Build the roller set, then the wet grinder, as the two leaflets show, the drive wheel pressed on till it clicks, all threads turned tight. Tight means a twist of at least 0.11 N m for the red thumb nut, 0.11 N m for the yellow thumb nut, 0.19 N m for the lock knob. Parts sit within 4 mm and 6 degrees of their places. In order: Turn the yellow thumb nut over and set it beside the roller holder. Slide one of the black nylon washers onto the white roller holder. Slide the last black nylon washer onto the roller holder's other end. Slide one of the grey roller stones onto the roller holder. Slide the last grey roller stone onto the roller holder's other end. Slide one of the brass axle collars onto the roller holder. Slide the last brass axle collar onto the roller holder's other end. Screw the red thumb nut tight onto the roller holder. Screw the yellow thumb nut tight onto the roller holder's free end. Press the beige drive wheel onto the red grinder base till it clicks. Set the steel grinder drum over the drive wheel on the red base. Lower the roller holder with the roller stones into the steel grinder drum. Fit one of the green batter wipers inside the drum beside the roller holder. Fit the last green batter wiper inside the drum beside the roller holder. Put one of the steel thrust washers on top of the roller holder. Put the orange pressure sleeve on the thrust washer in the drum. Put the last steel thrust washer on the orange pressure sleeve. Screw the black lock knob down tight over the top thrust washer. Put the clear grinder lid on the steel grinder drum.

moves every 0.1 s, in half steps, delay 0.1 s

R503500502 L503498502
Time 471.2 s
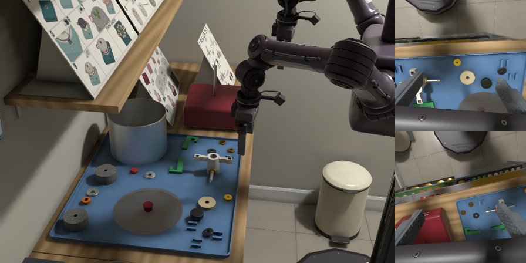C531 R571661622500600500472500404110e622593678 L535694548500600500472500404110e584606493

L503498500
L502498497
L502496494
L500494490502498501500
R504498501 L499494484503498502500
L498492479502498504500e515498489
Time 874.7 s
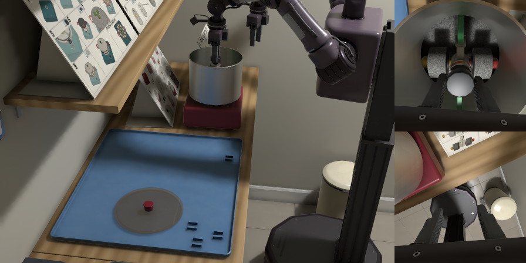C531 R560684723500600500547500588052e627604757 L518689689500600500529500596041e561602623

L502498497500604500500e499504509
L502498497500604500500e499504509
L502498497500604500500e501502508
L502498497500604500500e501502508
L502498497500604500500e500504507
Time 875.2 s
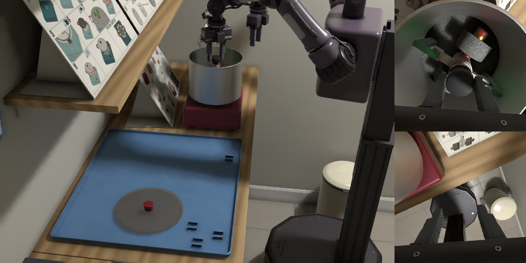C531 R560684723500600500547500588052e627604757 L518689689500600500596500528041e561601623

L502498497500606500500e500504507
L502498497500606500500e499504509
L502498497500604500500e500502507
L502498497500604500500e504500508
L502498497500604500500
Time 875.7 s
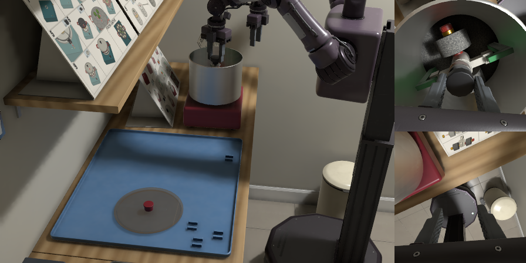C531 R560684723500600500547500588052e627604757 L518689689500600500575500434041e561601623

L502498497500582500500
L502498497500538500500
L502498497500508500500
hold
hold
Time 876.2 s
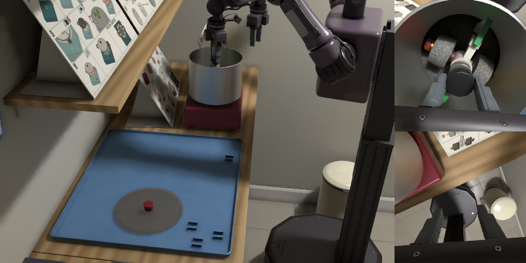C531 R560684723500600500547500588052e627604757 L518689689500600500528500404041e564599624

L502498497500500500510
L502498497500500500509
hold
hold
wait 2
L502500497500476500500
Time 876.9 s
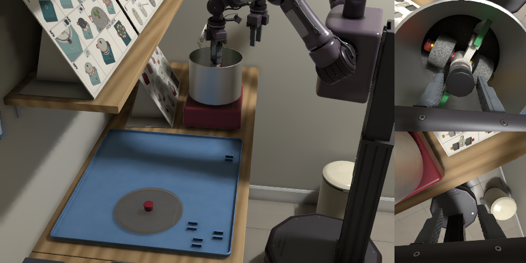C531 R560684723500600500547500588052e627604757 L518689689500600500528500404050e564599624

L502500497500434500500
L501498498500404500500
L500498497500396500500
L502500497500396500500
L502500497500396500500
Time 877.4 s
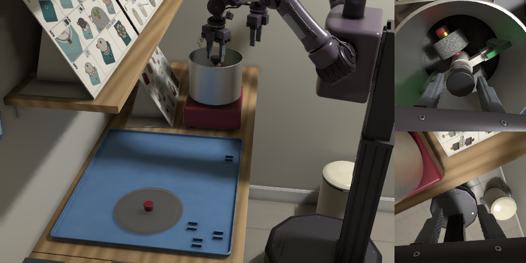C531 R560684723500600500547500588052e627604757 L518689689500600499580499439050e560603623

L502498497500394500500
L502498497500396500500
L502500497499396502500e484518501
L501500496499396502500e495508504
L502498497500396500500e499504504
